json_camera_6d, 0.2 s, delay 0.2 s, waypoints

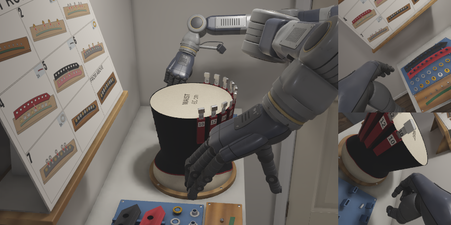R 30 -63 1322, -23 81 54, -29 48 -83, 11, tips 15 28 124, 15 66 126, 6 43 74, -10 40 66, -21 40 59. L 97 106 576, 5 89 46, 99 2 -15, 96, tips 15 12 123, 21 -106 124, 4 -106 125, -13 -107 122, -28 -104 102. Base. Camera 728, -5 -89 -46
{"right": {"position": [0.030, -0.063, 1.322], "rotation": [0.931, 0.343, -0.126, -0.288, 0.475, -0.831], "gripper": 0.011, "thumb": [0.015, 0.028, 0.124], "index": [0.015, 0.066, 0.126], "middle": [0.006, 0.043, 0.074], "ring": [-0.010, 0.040, 0.066], "little": [-0.021, 0.040, 0.059]}, "left": {"position": [0.097, 0.106, 0.576], "rotation": [0.139, -0.464, 0.875, 0.989, 0.022, -0.146], "gripper": 0.096, "thumb": [0.015, 0.012, 0.123], "index": [0.021, -0.106, 0.124], "middle": [0.004, -0.106, 0.125], "ring": [-0.013, -0.107, 0.122], "little": [-0.028, -0.104, 0.102]}, "base": [0.000, 0.000, 0.000]}

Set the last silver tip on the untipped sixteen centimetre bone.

{"right": {"position": [0.033, 0.043, 1.387], "rotation": [0.854, 0.462, -0.240, -0.458, 0.449, -0.767], "gripper": 0.011, "thumb": [0.015, 0.028, 0.125], "index": [0.015, 0.065, 0.125], "middle": [0.006, 0.044, 0.074], "ring": [-0.010, 0.041, 0.065], "little": [-0.021, 0.040, 0.059]}, "left": {"position": [0.096, 0.106, 0.576], "rotation": [0.139, -0.464, 0.875, 0.989, 0.023, -0.146], "gripper": 0.096, "thumb": [0.015, 0.012, 0.123], "index": [0.021, -0.106, 0.124], "middle": [0.004, -0.106, 0.125], "ring": [-0.013, -0.107, 0.122], "little": [-0.028, -0.104, 0.102]}, "base": [0.001, 0.000, 0.001]}
